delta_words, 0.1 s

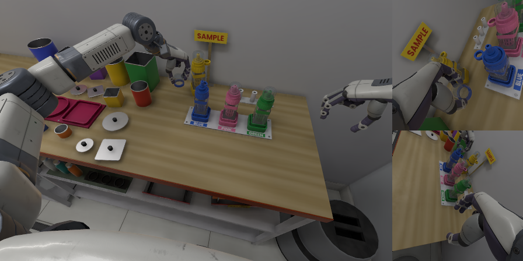R 378 347 308, 0 100 -1, -72 0 69, 58, tips 15 10 124, 24 83 125, 6 83 125, -10 40 66, -21 39 60. L -64 402 573, 0 100 1, -80 0 -60, 33, tips 15 -19 124, 24 -67 126, 6 -68 125, -10 -41 58, -21 -40 52. Base. Camera 539, 0 78 62, 100 0 0

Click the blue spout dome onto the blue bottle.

R right 0 open 1t500500500i500500500m500500500r500500500l500500500 L right 28 up 43 near 24 tipaway 0 close 15t502476494i498513496m500511496r499499498l500499499 B500500500
